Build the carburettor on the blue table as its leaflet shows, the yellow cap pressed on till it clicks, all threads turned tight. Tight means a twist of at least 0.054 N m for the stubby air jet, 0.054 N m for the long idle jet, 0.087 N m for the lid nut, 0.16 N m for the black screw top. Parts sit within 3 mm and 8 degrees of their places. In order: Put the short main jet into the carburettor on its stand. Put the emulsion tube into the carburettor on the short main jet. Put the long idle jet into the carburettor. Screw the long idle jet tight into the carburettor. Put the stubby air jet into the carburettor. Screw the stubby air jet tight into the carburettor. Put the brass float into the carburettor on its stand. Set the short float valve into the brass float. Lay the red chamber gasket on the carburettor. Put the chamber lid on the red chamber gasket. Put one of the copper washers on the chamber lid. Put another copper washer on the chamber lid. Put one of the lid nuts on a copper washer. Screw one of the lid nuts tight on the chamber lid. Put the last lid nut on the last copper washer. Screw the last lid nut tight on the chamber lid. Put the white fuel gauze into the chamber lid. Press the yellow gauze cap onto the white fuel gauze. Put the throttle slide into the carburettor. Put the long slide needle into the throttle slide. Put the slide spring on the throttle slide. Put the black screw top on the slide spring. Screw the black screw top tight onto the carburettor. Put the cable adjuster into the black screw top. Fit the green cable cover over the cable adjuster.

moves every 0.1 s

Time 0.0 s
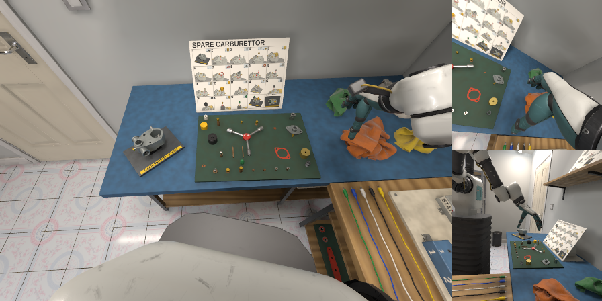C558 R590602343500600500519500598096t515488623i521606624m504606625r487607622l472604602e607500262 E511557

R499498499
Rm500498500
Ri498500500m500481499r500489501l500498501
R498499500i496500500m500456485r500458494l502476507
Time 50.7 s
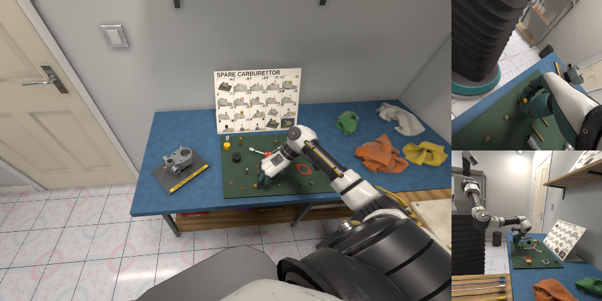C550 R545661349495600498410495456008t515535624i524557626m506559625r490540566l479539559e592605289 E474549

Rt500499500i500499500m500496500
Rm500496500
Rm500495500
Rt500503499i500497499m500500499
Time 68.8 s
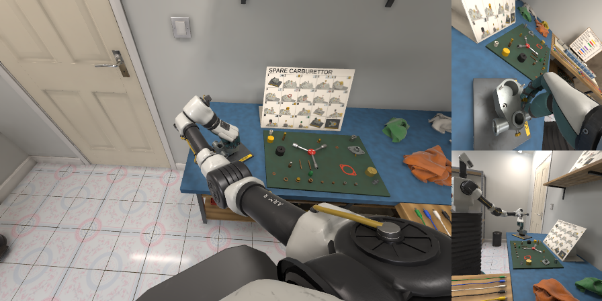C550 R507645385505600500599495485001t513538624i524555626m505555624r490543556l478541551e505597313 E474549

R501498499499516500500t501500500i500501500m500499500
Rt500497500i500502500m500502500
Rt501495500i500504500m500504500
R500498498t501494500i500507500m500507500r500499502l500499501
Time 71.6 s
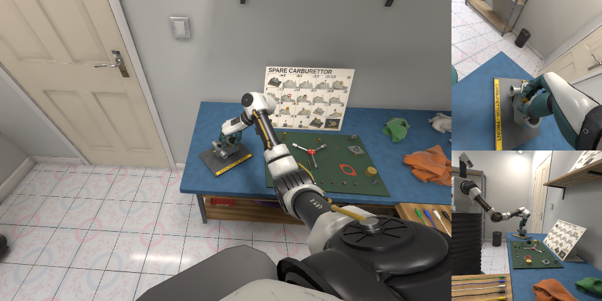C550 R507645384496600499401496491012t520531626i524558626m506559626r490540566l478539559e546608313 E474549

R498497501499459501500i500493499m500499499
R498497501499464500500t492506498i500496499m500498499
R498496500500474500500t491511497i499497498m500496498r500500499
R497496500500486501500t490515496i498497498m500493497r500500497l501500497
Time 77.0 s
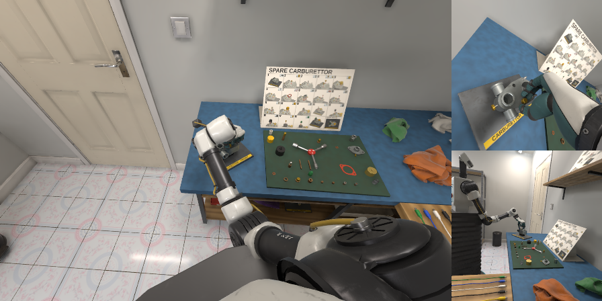C550 R507645385502600504529496596016t515531625i523563626m506562625r490540566l478539560e521624287 E474549

R500498499501447501500t500501500
R500497499501447501500
R500497499500448501500
R500497499500448501500
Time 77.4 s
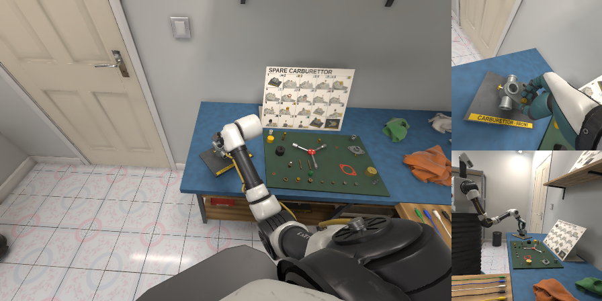C550 R507645385499600504457496590016t515531625i523563626m507562625r490540566l478539560e540625290 E474549

R500498499500448501500
R500498499500446501500
R500498500499446501500
R500497500499446501500t500505500i500494500m500495500
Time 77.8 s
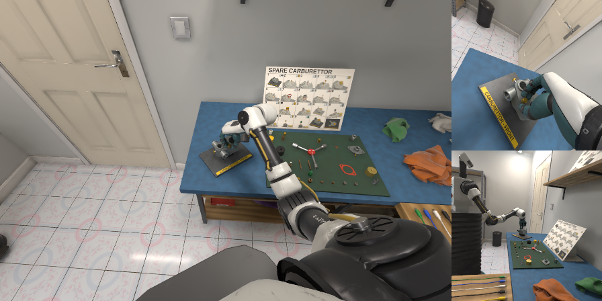C550 R507646385497600502407496536016t515531625i523563626m507562625r490540566l478539560e551617303 E474549

R499497500499448501500t500506500
R499498500500451501500t498502499i500493499m500495500
R498498501500456501500t496505498i500498499m500499499
R498498501500461501500t494510497i500497499m499497499r500500499l500500499
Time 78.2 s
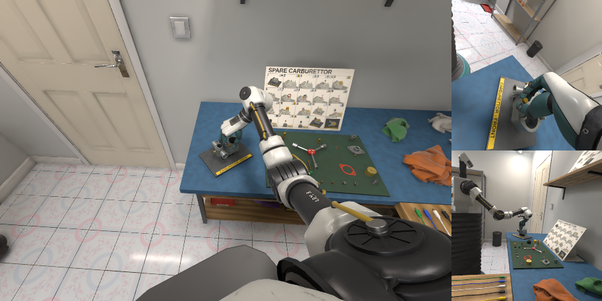C550 R507646385496600499405496470010t524532625i523556625m507558625r490540566l478539560e542603318 E474549

R498497501500466500500t493515496i499495498m499495498r500500497l501500497
R497497500500479500500t491517495i499494498m499493497
R497497500500492500500r500500497l501501497
R499497500500509500500t495509497r500500497l501501497
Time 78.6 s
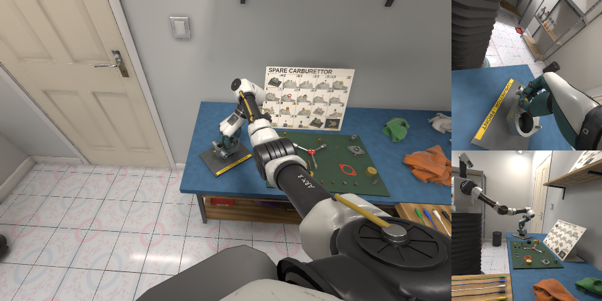C550 R507646384497600497419495442000t522542623i523554624m506556624r490540563l479539557e533593325 E474549

R499497500500523500500t495508497i499495498r500500497
R499497500500533500500r500500497l500500498
R499497499500541500500m500494498r500500497l500500498
R498497499500547500500
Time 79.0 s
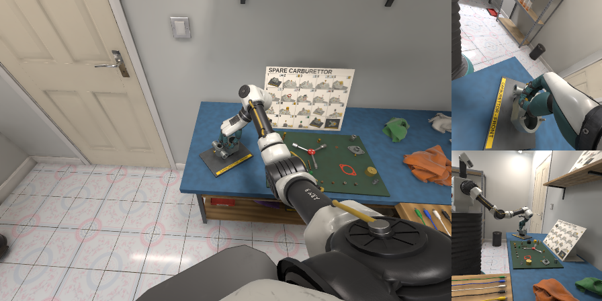C550 R507646384496600498402496479000t522542623i523553624m506557625r490540560l479540554e544606316 E474549

R499497499501551501500t496508497r500501497l500501498
R499497500501554501500
R499498500500555500500
R499498500500555500500
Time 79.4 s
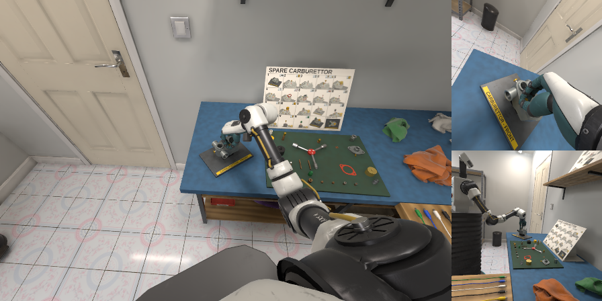C550 R507646384496600501413496550000t522541623i523553624m506557625r490541557l479541552e551619300 E474549

R499498500501554500500t497509497i499496499r499501499l500501499
R499498500501553500500
R500498500500552499500
R500498500500552499500t498510496m500493497r500502499
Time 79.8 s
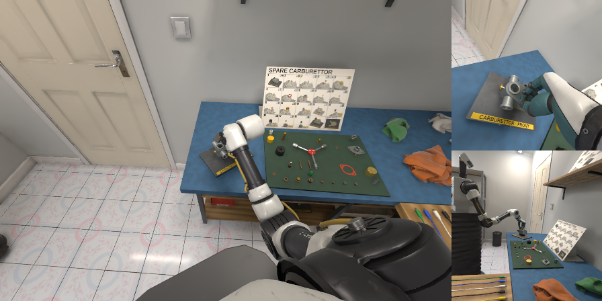C550 R507646384497600504470495595000t522541623i523552624m506557625r490542556l478542551e536626288 E474549

R500498500500553498500t498509497m500494497
R500498499500554498500t498507498i499497499
R500498499500554498500t498506498m500495498
R500498499500554499500t498508498
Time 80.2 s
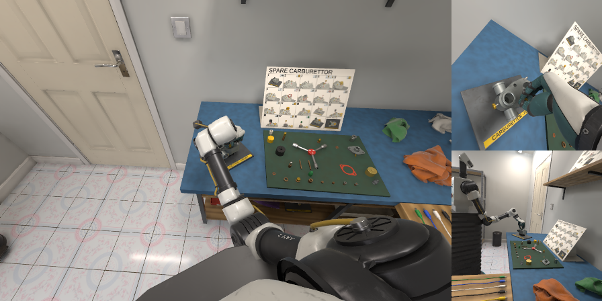C550 R507646385501600504543496590000t522541623i523553625m506557625r490543556l478542551e518623287 E474549

R500498499500555499500t499509496i499496498m500494497
R500498499500554499500t499511496i499495498m500493497
R500498499500553499500t499510496
R500498499500552500500
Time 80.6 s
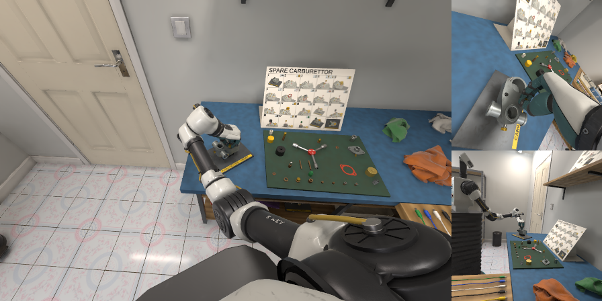C550 R507646385504600502593495536000t523542623i524553625m506557625r490543556l478542551e508611300 E474549

R500498498500549500500i498494498
R500498498500542500500
R500498498500532500500t499505498i499497499m500496498
R499498497500517500500t500501500i501500500m500500499
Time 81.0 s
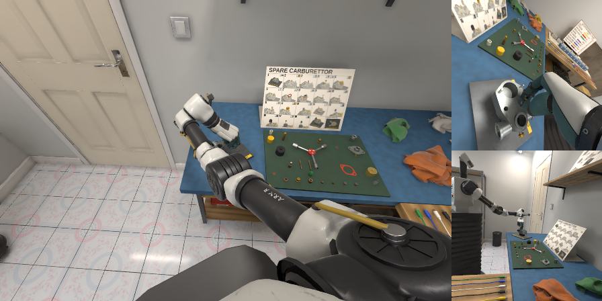C550 R507646385505600499597495477000t523542623i523553625m506556625r490543556l478542551e504594314 E474549

R499498497t500498500i501502500m500502500
Rt499496500i500504500m500504500
Rt497493500i500507500m500506500r500499502l500499501
Rt493491501i500508500m500504500r500498504l500499504
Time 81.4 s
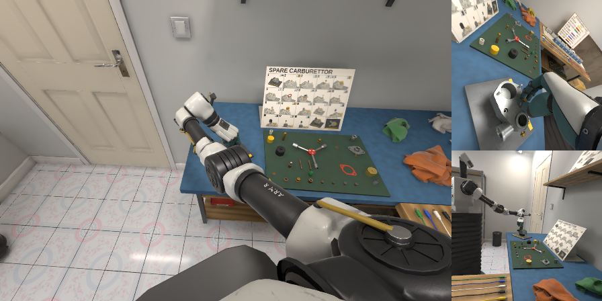C550 R507645384505600499596495472006t524538623i524557625m506560625r490543556l478541551e504592316 E474549

R500499499500500500500t491491501i500507500r500497505l501498506
Rt493495501i500503500r500499506
R500499499t494496501l500500502
R499499498500498500500t496497500i500499500r500501503l500500502
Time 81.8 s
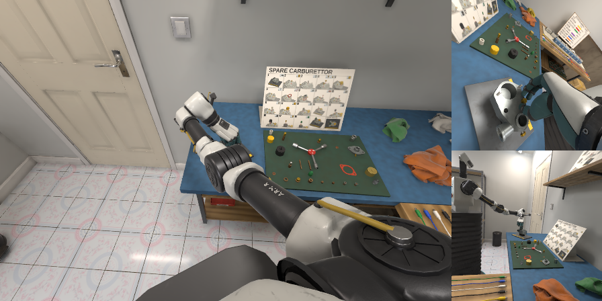C550 R507645385505600499596495472016t516532624i524563625m506562625r490541563l479540557e504591316 E474549

R499500498500487500500t496497500r500500502
R499500498500474500500r500500502
R500499497500462500500t498498501l500500502
R500499496500454500500r500499501
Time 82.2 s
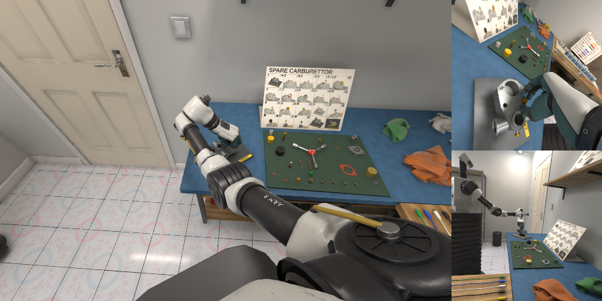C550 R507645385505600500600495503016t513531624i524563625m506562625r490541565l478540558e506602308 E474549

R500499496500449500500t500498501r500499501
R500500497500446500500
R500500498501445499500
R501500498501445499500t500500501
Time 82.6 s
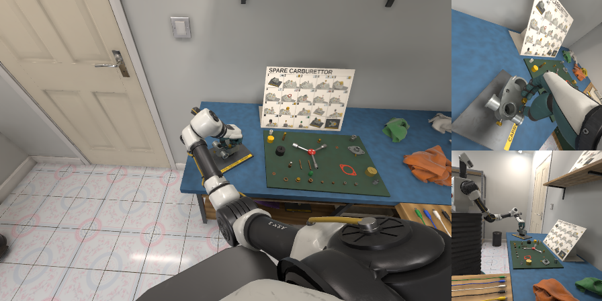C550 R506645385503600503573496569017t514530625i524563625m506562625r490540566l478540559e512618293 E474549

R502500498501445500500
R502499498501445500500t501501500
R501497499502445500500
R501497499501446500500
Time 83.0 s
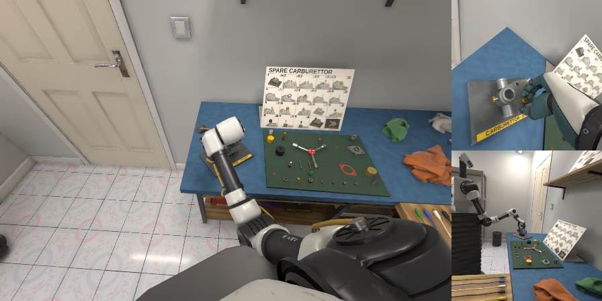C550 R507646385500600504505496600016t514531625i524562625m506562625r490540566l478540559e526625286 E474549

R500497499501447501500
R500497499501448501500
R500497499501448501500
R500497499500447501500
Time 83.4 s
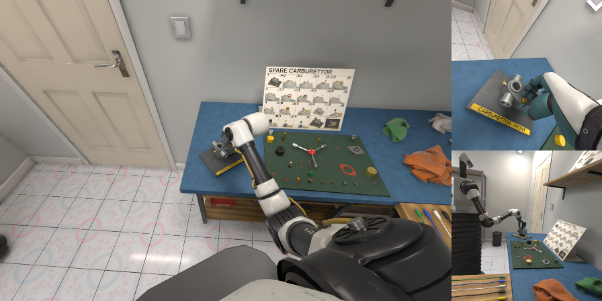C550 R507646384498600503437496578016t515531625i524562625m506562625r490540566l478540559e545623293 E474549

R500497500500445501500
R500497500500445501500
R500497500500446501500t500506499i500496500m500496500
R499497500500449501500
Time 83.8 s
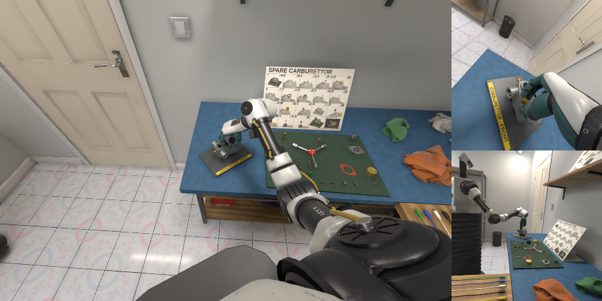C550 R507646384496600500401496513016t517530625i524562625m506561625r490540566l478540559e549612308 E474549

R499497501500452501500t498502499m500496500
R498497501500458501500i500496500m500501500
R497497501501463501500i500496500
R498497501501470501500i500496500
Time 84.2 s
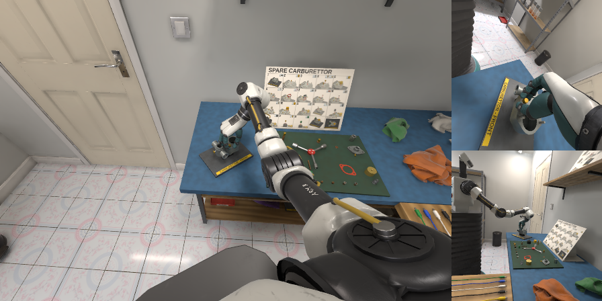C550 R507646384496600496411495456011t525532624i524557625m506560625r490540566l478540559e537598322 E474549

R498496501501481501500t490500500i500496500
R497496501501496500500i500496500
R497497502502513500500i500498500
R497497502502525500500t489505499i499499499m500497499r500500499l501500499
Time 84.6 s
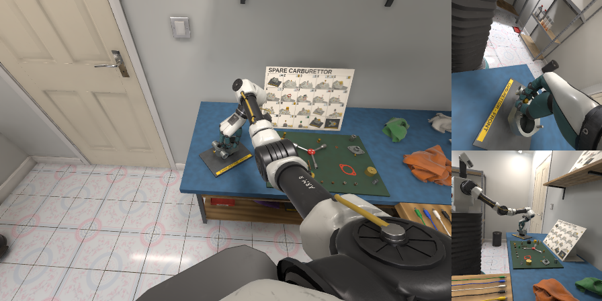C550 R507646384496600496414495449008t526533624i524552625m506561625r490540566l478540559e535596324 E474549

R498497501501535500500t490511497i498497498m500494498r500500497l501500497
R498497500501543501500t492514496i498495498m500493498
R497497500501548501500r500500497
R498497500501551501500t495511496r500500497l501500498
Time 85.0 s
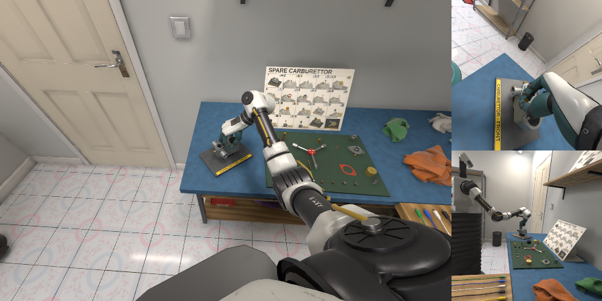C550 R507646384496600499400496502000t520539623i523551624m506558625r490540563l479540557e548610311 E474549

R499497500501554500500i499495498m499494497l501500498
R499498501501555500500r500500497l500500498
R499498501501555500500r500500497l500500498
R499497501502553500500l500500498
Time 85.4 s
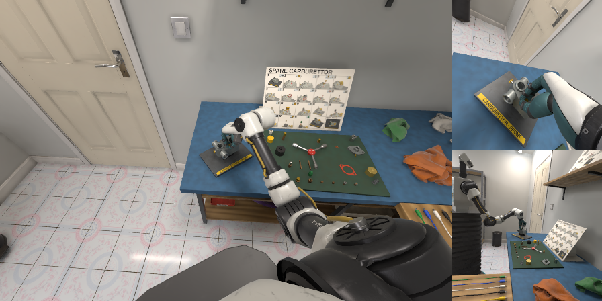C549 R507646384496600502428496570000t519540622i523550624m506558624r490540560l479540554e548622296 E474549

R500497501501553499500
R500497501501552499500m500495498r500501498l500501498
R501497500501553498500
R501497500500553498500
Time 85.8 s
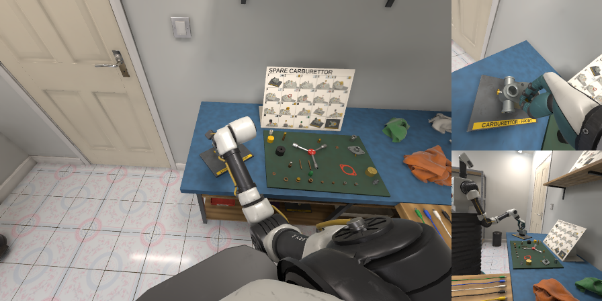C550 R507646384498600504494496600000t519540622i523550624m506558624r490540557l479541552e530626286 E474549

R501498500500554498500t498508497r499502499l500501499
R501498499500555498500
R501498499500554498500
R501498499500555499500
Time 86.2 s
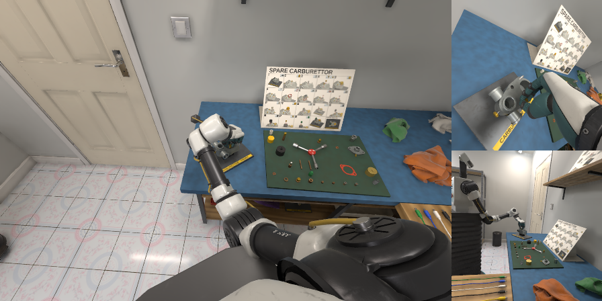C550 R507646385502600503564496577000t519540622i523550624m506558625r490542556l478542551e514620290 E474549

R501498498500554499500
R501498498500554499500
R501498498499552499500
R501498497499546500500
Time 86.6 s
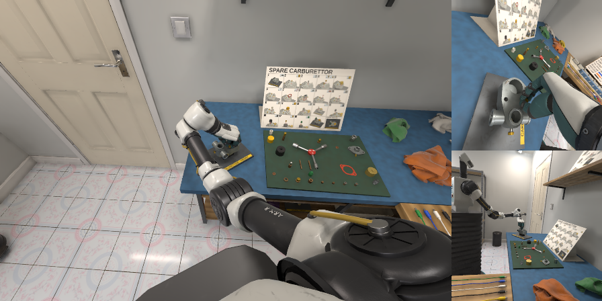C550 R507646385505600502599495514000t519540622i523550624m506558625r490542556l478542551e506606305 E474549

R501498497499541500500t499508498r500501499
R500497497499529500500t500504499i500498499m500497499r500501500
R500497496499514500500t500499500i500501500m500501500r500499500
Rt500498500i500503500m500502500r500499500
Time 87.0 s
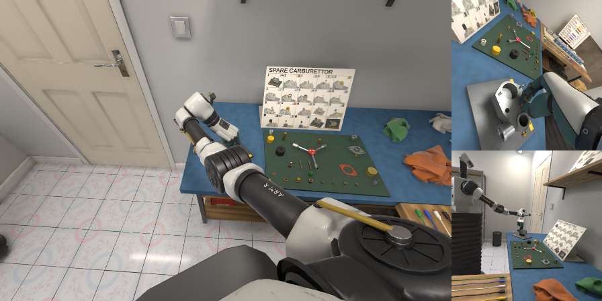C550 R507646385505600499596495473000t519539623i523550624m506559625r490542556l478542551e504591315 E474549

Rt499497500i500504500m500503500
Rm500503500
Rm500501500
hold
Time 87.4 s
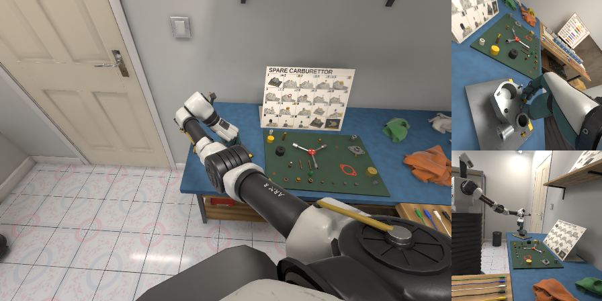C550 R507645385505600499596495472007t519536623i524555624m506562625r490542556l478542551e504591316 E474549

R499499498500497500500t500500499i499499500
R499499498500484501500
R499499498500471501500
R500499497500461500500t500502500i499498499
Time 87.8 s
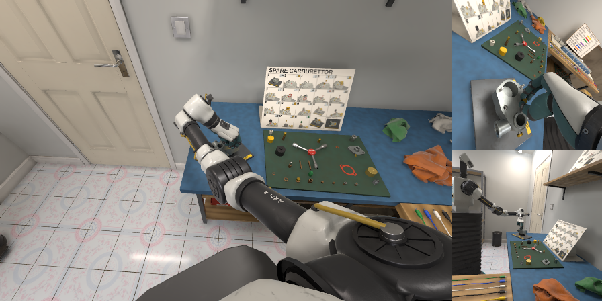C550 R507645385505600500600495492007t519536622i523555625m506561625r490542556l478542551e505599310 E474549

R499499497500454500500i500497499
R499499497500448500500
R500499497501446500500
R501499497501445499500i499496499
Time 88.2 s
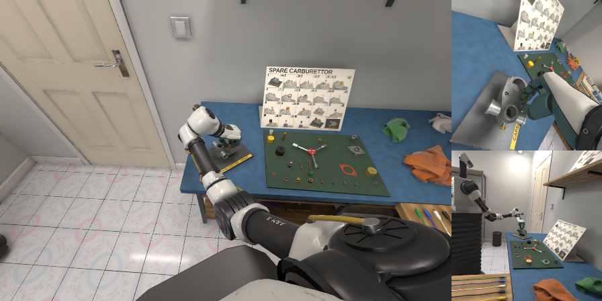C550 R507645385503600502582496557006t519537622i523555625m506561625r490542556l478542551e510616295 E474549

R501498497501445499500
R501498498501445500500i499496498
R501498498501445500500t499501500
R502498499501446500500
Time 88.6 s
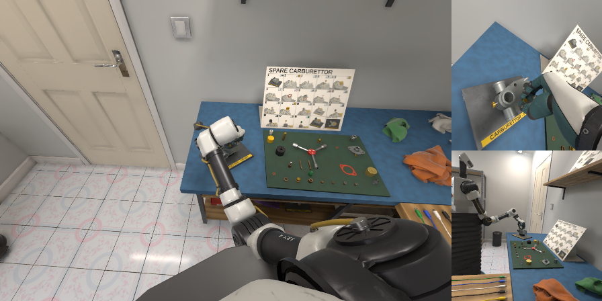C550 R507646384501600504520496598006t520537623i523555624m506561625r490542556l478542551e523625286 E474549

R502498499501446500500i499496498
R501498499501447501500
R501497499500447501500t498502499i499495498
R501497499500447501500t498503499
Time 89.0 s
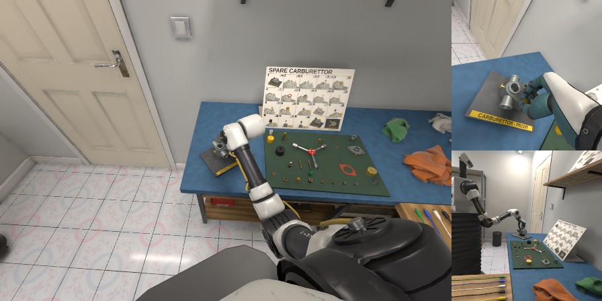C550 R507646385498600504449496586006t519536623i523554624m506561625r490542556l478542551e542625291 E474549

R501497500500446501500
R501497500500445501500
R501497501500445501500i499496499
R501497501501447501500t496495502i500503502m501496501r500499510l501497509
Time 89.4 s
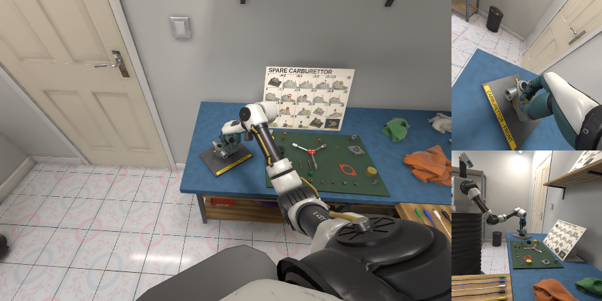C550 R507646384496600500404496528005t519537623i523554624m506561625r490542556l478542551e551615305 E474549

R500497501501449501500i500504502
R500497501500452501500m500496500
R499498501499458501500i500502500m500494500
R499498500500464501500t499502500i500497499m500497499l500501500
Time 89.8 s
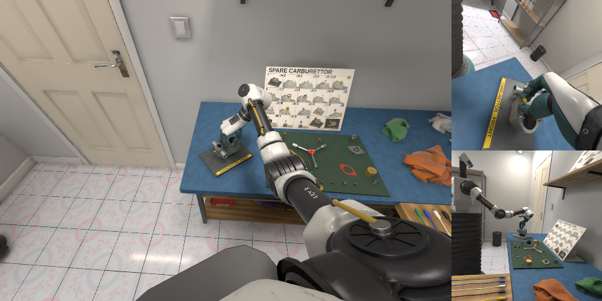C550 R507645385496600497407495463008t516534624i523558626m506557626r490540566l479539560e540601320 E474549

R499498498500473500500t499508498i500494498m500496498r500500498l500501498
R500498498500485500500t500513496i499491497m499495496r500500497l501500497
R500498498500501500500l501500497
R500498498500517500500t500512496i498492498m499495498r500500497
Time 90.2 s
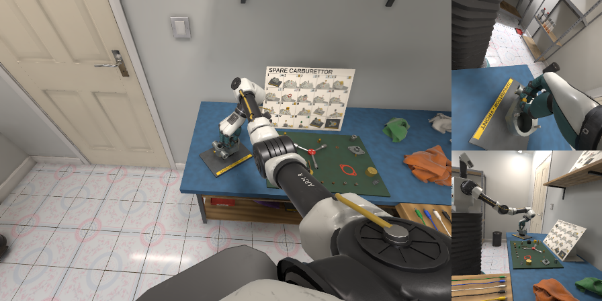C550 R507645385496600496418495444003t516537624i524556625m506554624r490540563l479539557e534593325 E474549

R500498498500528500500r500500497l501500497
R500498497500536500500t501511496i498492497
R500498497500542500500t502512496i498491497r500500497l500500498
R499498497500547500500l500500498
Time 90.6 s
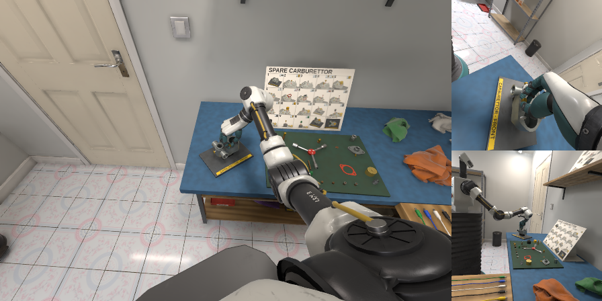C550 R507645385496600498401495487001t514538623i524555625m505553624r490540560l479539554e546607314 E474549

R499499498500551500500
R499499498501553500500r500501498l500501498
R498499498501554500500
R498499498501554500500
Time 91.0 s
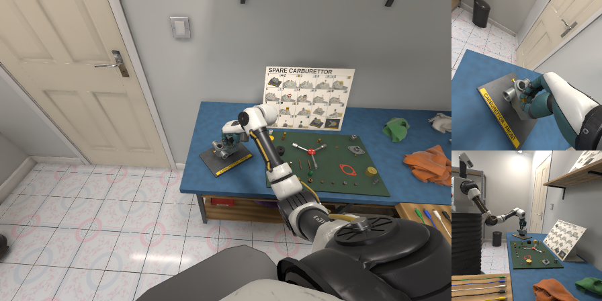C550 R507645384496600502417496556001t514537623i524555626m505553624r490541558l479540552e550620298 E474549

R498499498500553500500t504513496r500501498l500501499
R498499498500552500500
R498499499500552499500
R498499499500552498500r499502499l500501499
